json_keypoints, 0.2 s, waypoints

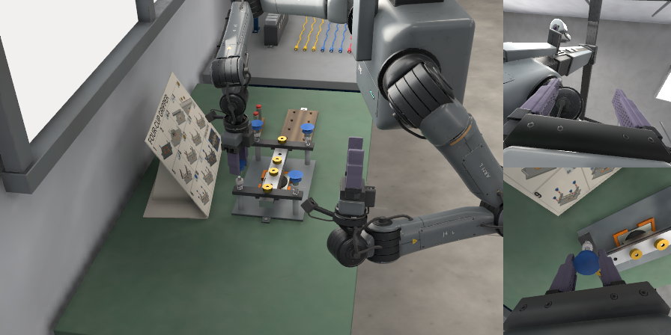R 398 -149 161, 0 0 -100, -51 -86 0, 39. L 176 294 479, -10 -30 95, 20 93 32, 94. Base. Camera 433 1377 1191, -4 -83 -56, -100 7 -4
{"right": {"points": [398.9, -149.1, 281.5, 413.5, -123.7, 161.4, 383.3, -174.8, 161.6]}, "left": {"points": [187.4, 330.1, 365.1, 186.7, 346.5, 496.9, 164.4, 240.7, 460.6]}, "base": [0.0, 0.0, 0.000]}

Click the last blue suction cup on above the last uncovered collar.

{"right": {"points": [399.3, -149.9, 273.1, 404.3, -141.3, 153.1, 394.0, -158.9, 153.1]}, "left": {"points": [187.4, 330.0, 365.0, 186.7, 346.3, 496.9, 164.4, 240.6, 460.6]}, "base": [-0.1, 0.0, 0.000]}
